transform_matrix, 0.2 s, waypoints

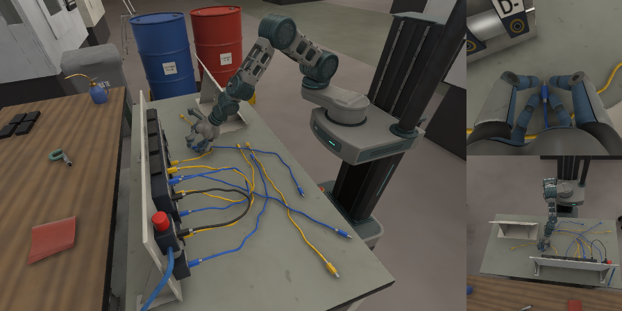R 664 -171 28, 57 -27 -78, -80 -41 -44, 34, tips 0 -27 158, 27 0 158, 0 26 157, -26 0 157. Base. Camera 693 653 632, -18 -74 -65, -96 28 -6
matrix: 0.204 -0.795 0.571 0.664 -0.871 -0.414 -0.266 -0.171 0.448 -0.442 -0.777 0.028; gripper: 0.034; thumb: 0.000 -0.027 0.158; index: 0.027 0.000 0.158; middle: 0.000 0.026 0.157; ring: -0.026 0.000 0.157
base: 0.000 0.000 0.000

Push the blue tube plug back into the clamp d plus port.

matrix: 0.204 -0.795 0.572 0.663 -0.870 -0.415 -0.265 -0.170 0.448 -0.443 -0.776 0.029; index: 0.027 0.000 0.157; ring: -0.027 0.000 0.157
